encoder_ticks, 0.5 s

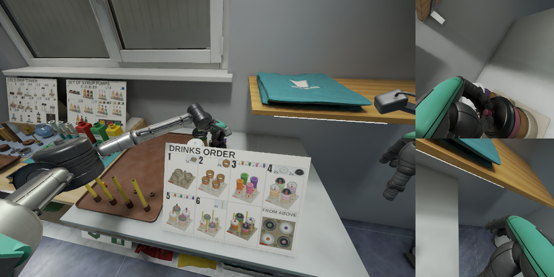R joints 55 67 -30 133 55 -108 70, 426 -285 295, 0 0 -100, 89 -46 0, 96, tips 15 -12 123, 21 106 124, 4 106 125, -13 107 122, -28 104 102. L joints 74 38 -72 85 49 -56 26, 642 132 145, 13 7 -99, -92 38 -10, 7, tips 15 -34 124, 24 -56 125, 6 -56 125, -10 -43 56, -22 -42 51. Torso joints 283. Base. Camera 124 24 553, 77 23 -59, 27 -96 -2
2675,2815,1709,3557,2677,818,2848,96,15,-12,123,21,106,124,4,106,125,-13,107,122,-28,104,102,2885,2479,1229,3011,2611,1411,2342,7,15,-34,124,24,-56,125,6,-56,125,-10,-43,56,-22,-42,51,283,0,0,2048

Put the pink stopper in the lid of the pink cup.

2675,2814,1708,3557,2676,818,2848,96,15,-12,123,21,106,124,4,106,125,-13,107,122,-28,104,102,2903,2478,1251,2992,2686,1378,2303,25,14,-27,124,24,-66,125,7,-68,125,-10,-41,62,-21,-40,56,283,0,0,2048
